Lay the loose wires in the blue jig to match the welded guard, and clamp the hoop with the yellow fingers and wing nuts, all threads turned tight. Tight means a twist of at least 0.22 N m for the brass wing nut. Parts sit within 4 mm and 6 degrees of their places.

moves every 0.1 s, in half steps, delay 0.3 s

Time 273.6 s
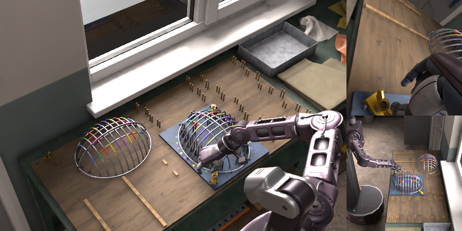C547 R541805466500600500401500488015t510523604i513564605m506536563r492533556l483533550e618731449

R500500472t504491501
R490500474t506494500
R484500476t507497500
R478498482t508500500
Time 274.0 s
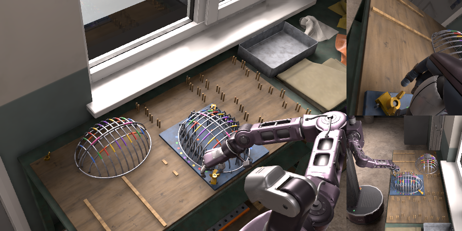C547 R543806462500600500401500488024t506513604i513564605m506536563r492533556l483533550e620730449

R473498488t508503501
R471498497t508505501
R472498505t506508500
R477498509t504510500
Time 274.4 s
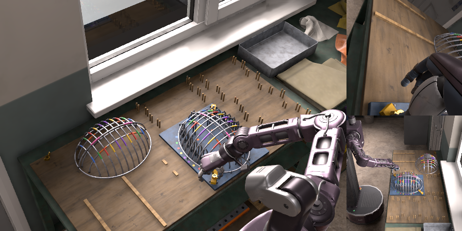C547 R540806459500600500401500488031t511506604i513564605m506536563r492533556l483533550e618729450

Rt501512500
R492498504t499512499
Rt497510499
Rt496507499
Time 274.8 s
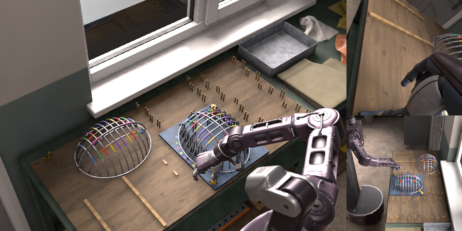C547 R536806461501600500401501488027t518511605i513564605m506536563r492533556l483533550e614730451

Rt495505499
Rt495503499
R495498503t495501500
R494500511t495500500
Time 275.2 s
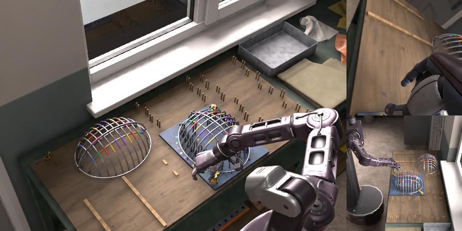C547 R536806461500600500401500489019t516519604i513564605m506536563r492533556l483533550e614730451

R497500516t495499500
R500500518t495498500
R508500519t496497500
R512500517t496496500
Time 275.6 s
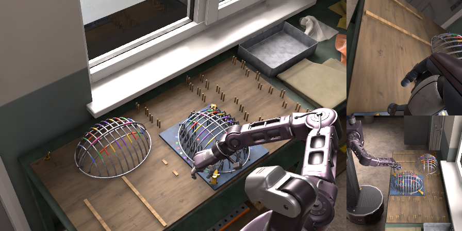C547 R535806463500600500401500489018t513520604i513564605m506536563r492533556l483533550e613730451

R517500514t497495500
R522502508t497494501
R524502502t498493501
R524502493t499493501
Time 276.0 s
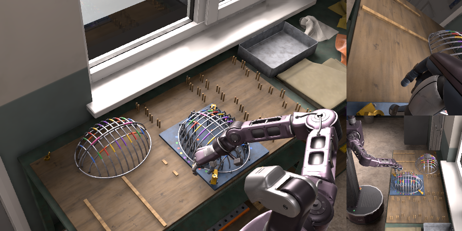C547 R537806466500600500401500489018t511519604i513564605m506536563r492533556l483533550e614731451

R521500487t501494500
R517500480t503495500
R512498476
R503498474t504497500
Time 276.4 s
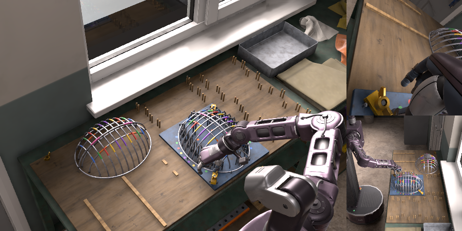C547 R541806466500600500401500489023t508515605i513564605m506536563r492533556l483533550e618731449

R497498472t505498500e503490500
R490500474t506499500
R484498479t507501500
R480498483t507503500
